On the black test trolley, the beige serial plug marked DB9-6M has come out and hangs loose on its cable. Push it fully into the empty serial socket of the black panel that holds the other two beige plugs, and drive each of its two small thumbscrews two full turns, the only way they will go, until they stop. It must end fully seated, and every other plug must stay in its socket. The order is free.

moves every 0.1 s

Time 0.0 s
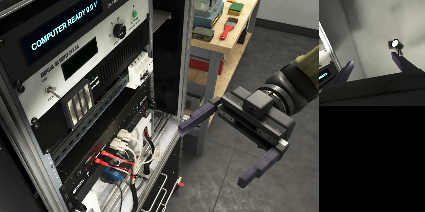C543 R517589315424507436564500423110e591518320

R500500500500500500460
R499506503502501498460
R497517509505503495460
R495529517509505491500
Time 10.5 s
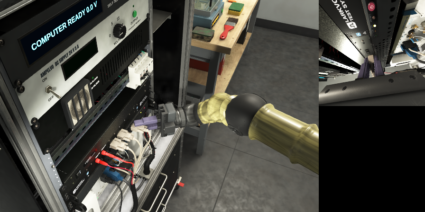C543 R479676407404501473501600500014e550621368

R494493501
R498497500501500500500
hold
hold
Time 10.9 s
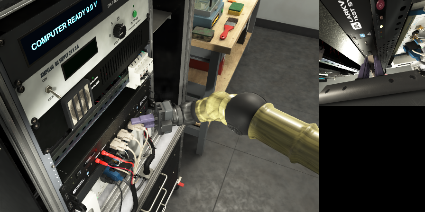C543 R477674408404501473500600501014e550620368

R500498501e498503499
R498498502499499499500
R497499502
R498498502499500500500
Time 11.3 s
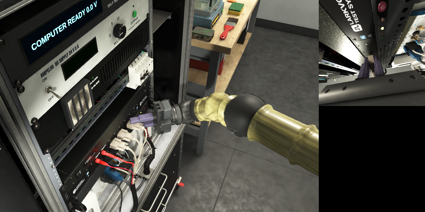C543 R477674408404501472501600501014e550621368

R498498502
R496499502
R496499503
R493499504
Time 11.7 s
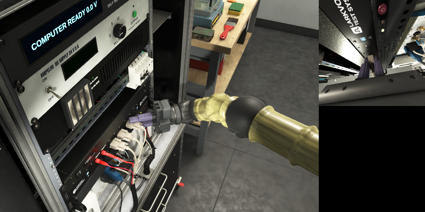C543 R476674408404501472501600500014e551623368

R490499505
R488499506
R487498506
R486498507
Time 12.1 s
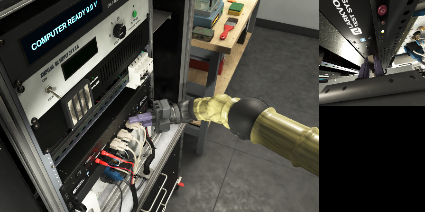C543 R476674409404501471501600500014e551624368

hold
hold
R490498505
R494498503
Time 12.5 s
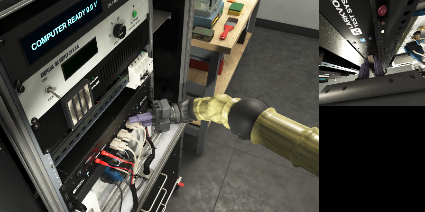C543 R476674409405501470501600500014e551624368

R498498501
R501498500
R502498500
hold
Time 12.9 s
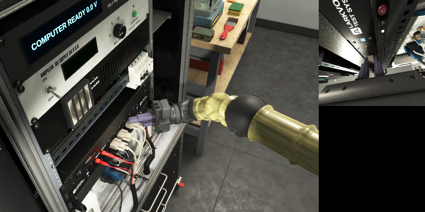C543 R476674409404501471501600500014e551622368

hold
R502498501
R501499501501501500516
hold
hold
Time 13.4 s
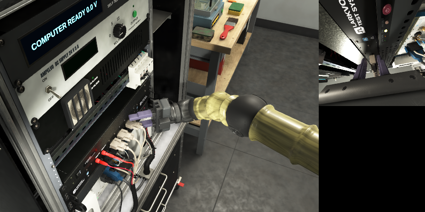C543 R476673409404501471501600501030e551622368

hold
R501502501499501500507
R507502502
R512500503501500499500
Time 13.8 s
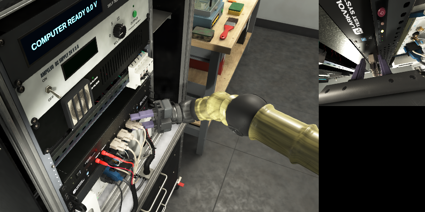C543 R478674409404501472501600500036e551622368

R515496504506500497500
R514493504511500495500
R512492502514500494500e489478492
R511493501516500493500e487476489
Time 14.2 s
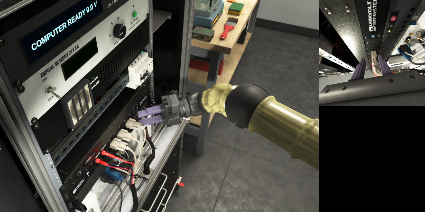C543 R484671411404513474509598517036e549613367

R509494500518500493500e488476488
R508494500520500492500e487475486
R506495500521500491500e484478481
R504496498521500491500
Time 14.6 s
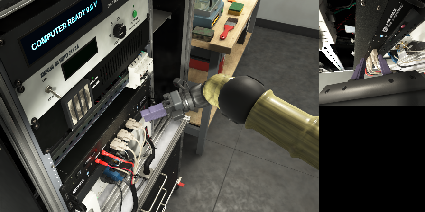C543 R487669411407533481521587546036e542603361

R502498497522500490500
R500498497523500490500
R499499496522500490500
R497500496522500490500
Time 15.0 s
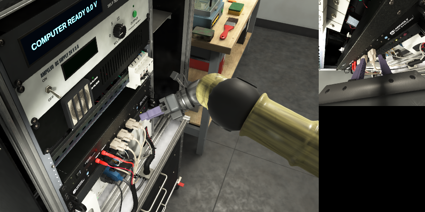C543 R487668410414551495533562571036e535595349

R496501496523500491500e481494463
R495502495522500491500
R494503495521501491500
R494502495520501492500
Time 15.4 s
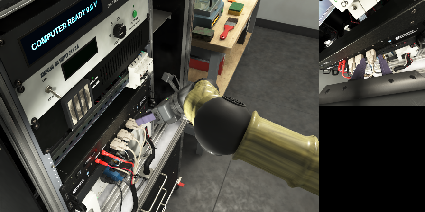C543 R485669408422562514539531587036e527593334

R495502495518500492500
R495502496517500492500
R495502496515500494500
R496502496512500495500e492512474
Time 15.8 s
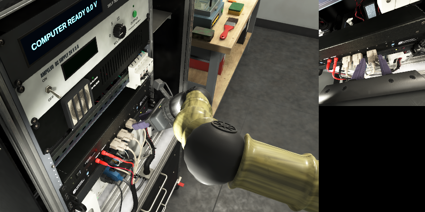C543 R482669406429565528541505591036e522595321

R498501498507501497500e495509484
R499500500503501499500
R500500501
hold
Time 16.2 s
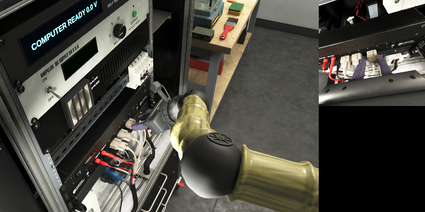C543 R482670406431565532542500591036e520597316

hold
hold
R499502501
R497504501
R497503500
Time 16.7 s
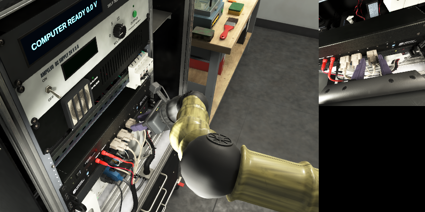C543 R481670406431565532541500591036e520598317

R499502498
R500504498
R500509498
R499512498
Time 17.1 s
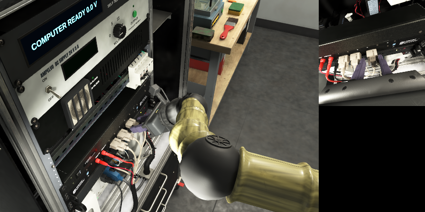C543 R481673406431565532542499591037e520600317

R499513498
R499513498
R499511499
R501506503
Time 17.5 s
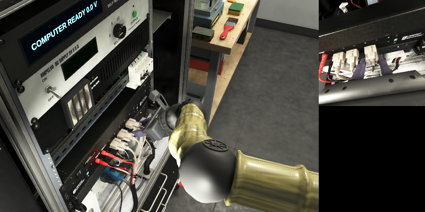C543 R481678406431565532542499591037e520603318

R503501508
R504498507
R502494503
R502490502
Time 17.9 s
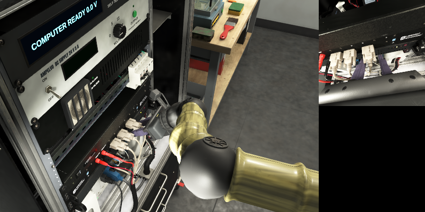C543 R482678408431565531541500591037e521603320

R502486503
R502486503
R502487503
R502490503
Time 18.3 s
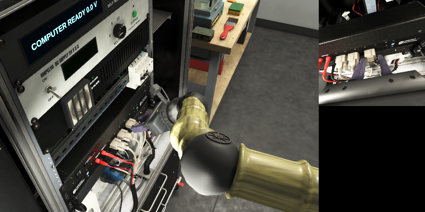C543 R482673408431565531541500591037e521599319

R501493502
R499496498
R498499493
R498504493
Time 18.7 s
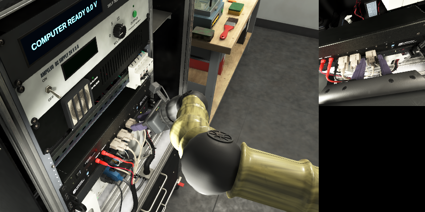C543 R481671406431565532541500591036e521598317

R499508497
R499512499
R499513498e499512501
R499512498e499512501
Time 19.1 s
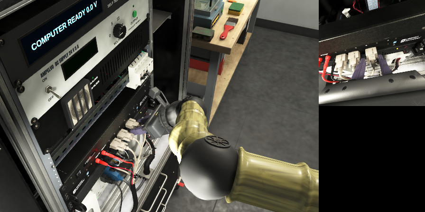C543 R481676406431565532542499591037e520601317

R500511499e499510500
R502506504e501505506
R503502508e502502510
R503497507e501501505
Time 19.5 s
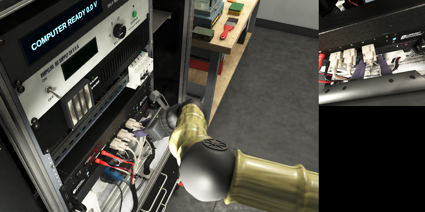C543 R482679408431565532541500591037e520604319

R501493503e500498500
R502490503e501492501
R502487503e501490501
R502487503
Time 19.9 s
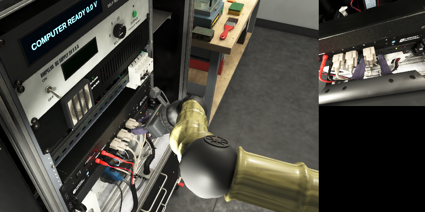C543 R482676407431565531541500591037e521602319

R502486503
R502489503
R502492502
R502492500
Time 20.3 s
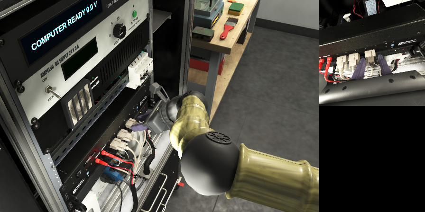C543 R482672408431565531541500591037e521599319

R502492498
hold
hold
hold
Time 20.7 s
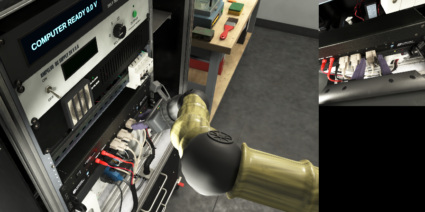C543 R482670407431565532541500591036e521598318

hold
hold
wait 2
R501496497495502505475
R502493495489505511500
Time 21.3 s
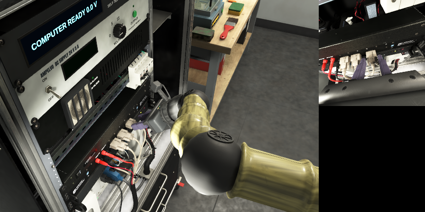C543 R482670407430564531542501591035e521597318

R503492496485507514500
R503493496483508516500
R503495495481509518500
R502495494480509520500e506495517
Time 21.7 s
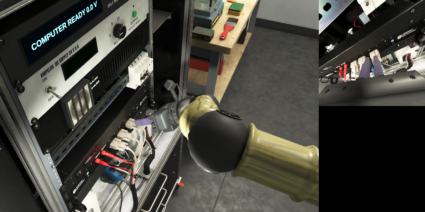C543 R483667405418552526549536580011e524591325

R502496495479509521500
R502497495478510521500
R502497495478511521500
R501498495478510521500
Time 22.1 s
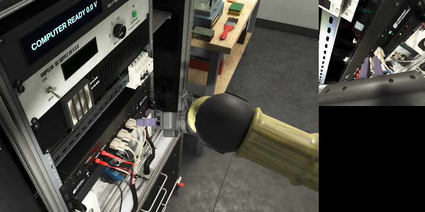C543 R484666402409531527541573554011e527590333

R501499495479510521500e514496529
R501500496480510520500e520491536
R501499497481509519500e523493538
R501499496483508517500e523498536
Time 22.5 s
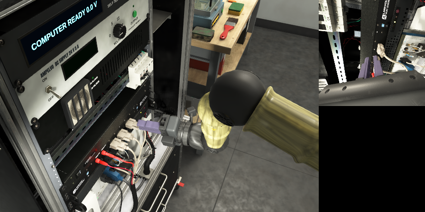C543 R484666400407511535520595524011e535587347

R500499496485506515500e519501529
R500499497487505512500e516505524
R500501498493503507500e511502515
hold
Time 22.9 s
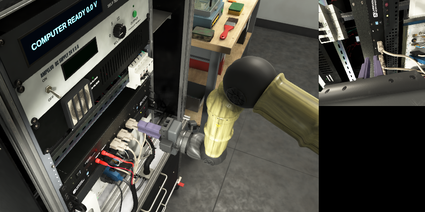C543 R484666399409501542503600506011e543588357

Re504500505
R500499499
hold
hold
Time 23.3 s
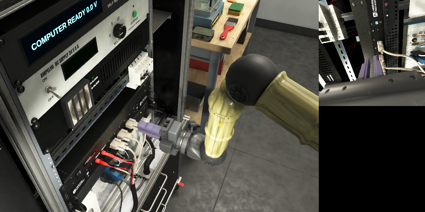C543 R484666399409500542503600506011e544588359

R498508501e503507506
R497515503e507515513
R498516504e508517514
R499514502499500500500e506514510
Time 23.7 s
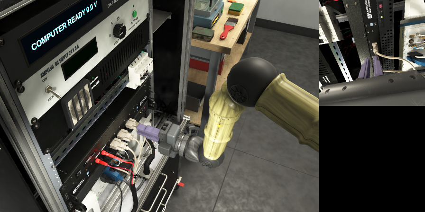C543 R483671400409500542503600506011e546593363

R499510501e505511508
R498506501500500500500e505507507
R497503502e505504506
R495502503e506502506
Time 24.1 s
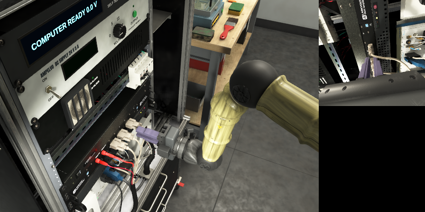C543 R482674401409500542503600505011e548596366

R495501503e506502506
R497500502500500500489e505501505
Re503500503
hold
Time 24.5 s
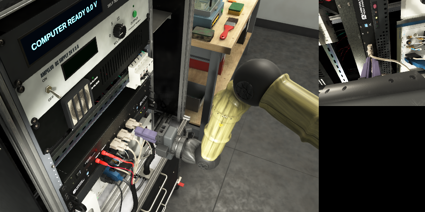C543 R481674401409501542503600505004e550597368

hold
R499500501499500501500
R499499501492500504500
R499499501483500507500
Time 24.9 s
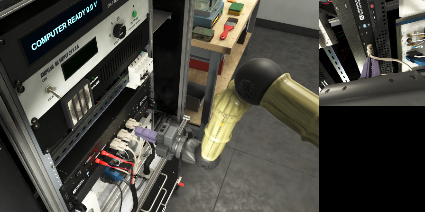C543 R481674401409500542499600497004e551597369

R499498501476500510500
R499498501472500512500
R499498502475500511500
R499498502481500508500
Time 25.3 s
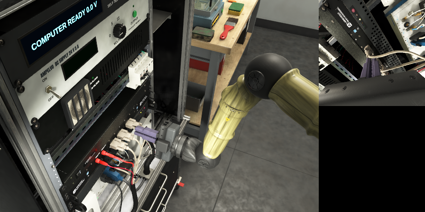C543 R481673401409501542483591462004e558597374

R499499501489500505500
R499499501496500502510
R499499501499500501506
R500499500
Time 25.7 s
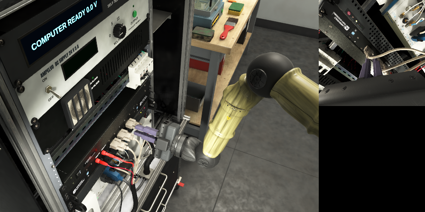C543 R481673402409500542480588456009e559598375

R504499498500500500500
R507499497501500499504
R507494498507500497500
R506490500514500494500
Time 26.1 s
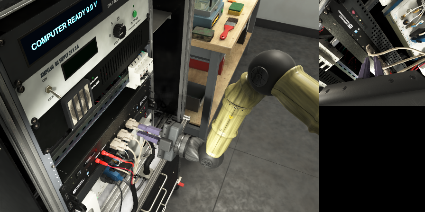C543 R484671401409501542483591463013e560596375

R504487501519500492500
R504486503522500491500
R505490507525500489500
R505493511528498488500
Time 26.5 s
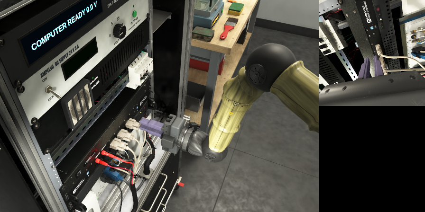C543 R486667403409501541499600497013e556590371

R503499512530491486500
R502504511531484484500
R502509509525488486500
R500511506517496491500
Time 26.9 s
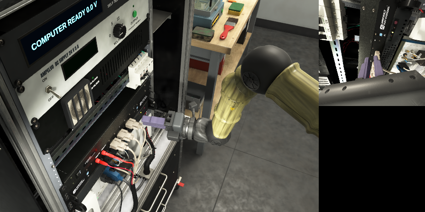C543 R487669408404507527517591538013e553589368

R499512505510500495500
R499511505504500498500
R500507503
hold
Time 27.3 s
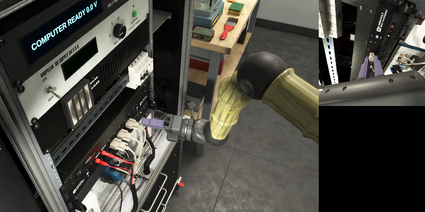C543 R487673409404509527520588543013e552593368

hold
R497501501
R495501502
R495501501
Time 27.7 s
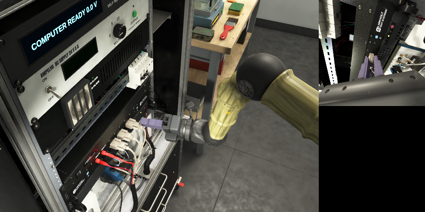C543 R485673410404509527520588543013e552594368

R497500500500500500487
hold
hold
R500500501
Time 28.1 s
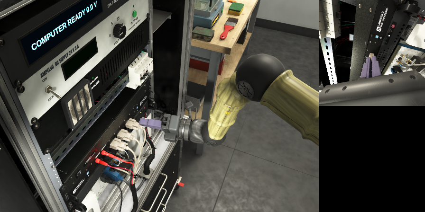C543 R485673410404509527520588543004e551594368

R500500501498500501500
R500500501490500504500
R500501501482500507500
R500501501475500511500e510509510
